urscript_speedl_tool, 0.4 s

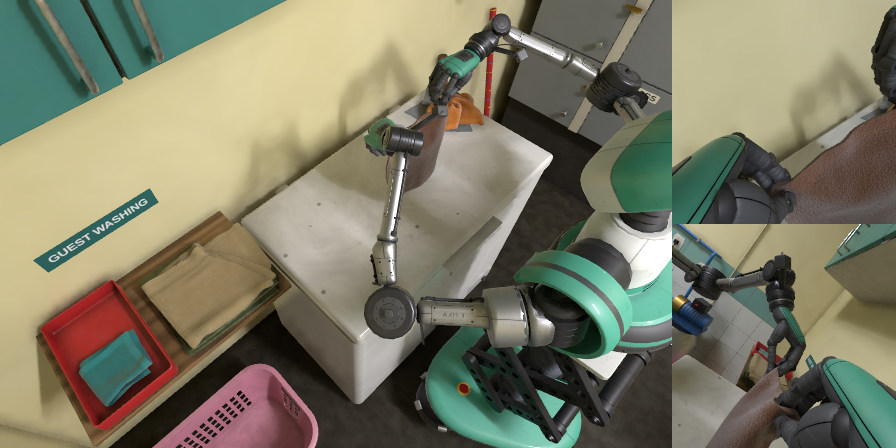R 244 747 875, -37 87 -33, -66 -50 -56, 0, tips 15 50 120, 21 59 126, 3 57 125, -13 50 122, -28 52 110. L 111 776 754, 23 94 26, 52 11 -85, 0, tips 17 -49 121, 21 -59 126, 4 -54 124, -12 -52 122, -28 -54 109. Base. Camera 1906, -3 83 56, 100 4 0

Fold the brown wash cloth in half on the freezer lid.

speedl(in_tool([-0.024, -0.033, 0.018, -0.06, -0.16, 0.23]), a=5) # right
rq_move(255) # right
set_thumb([0.000, 0.000, 0.000]) # right
set_index([0.000, 0.000, 0.000]) # right
set_middle([0.000, 0.000, 0.000]) # right
set_ring([0.000, 0.000, 0.000]) # right
set_little([0.000, 0.000, 0.000]) # right
speedl(in_tool([-0.010, -0.035, -0.033, 0.10, -0.37, -0.20]), a=5) # left
rq_move(255) # left
set_thumb([0.000, 0.000, 0.000]) # left
set_index([0.000, 0.000, 0.000]) # left
set_middle([0.000, 0.000, 0.000]) # left
set_ring([0.000, 0.000, 0.000]) # left
set_little([0.000, 0.000, 0.000]) # left
set_base([0.000, 0.000, 0.000])
